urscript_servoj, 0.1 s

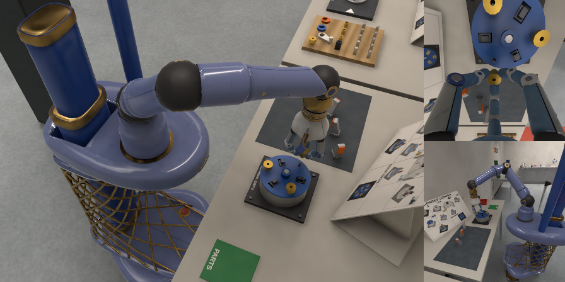R joints 37 43 73 102 -44 69 -102, 496 104 969, 0 1 -100, -87 49 0, 19, tips 0 -17 146, 15 8 147, -16 9 146. Torso joints 510. Base. Camera 550 -569 1817, -27 56 -78, 91 42 -2
servoj([0.6482, 0.7495, 1.2710, 1.7837, -0.7672, 1.2026, -1.7738])
rq_move(221)
set_thumb([0.000, -0.017, 0.146])
set_index([0.015, 0.008, 0.147])
set_middle([-0.016, 0.009, 0.146])
set_torso([0.510])
set_base([0.000, 0.000, 0.0000])

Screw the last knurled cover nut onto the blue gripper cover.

servoj([0.6891, 0.7890, 1.3209, 1.7818, -0.8105, 1.2473, -2.0436])
rq_move(247)
set_thumb([0.000, -0.009, 0.142])
set_index([0.001, 0.001, 0.140])
set_middle([-0.002, 0.002, 0.139])
set_base([0.000, 0.000, -0.0001])
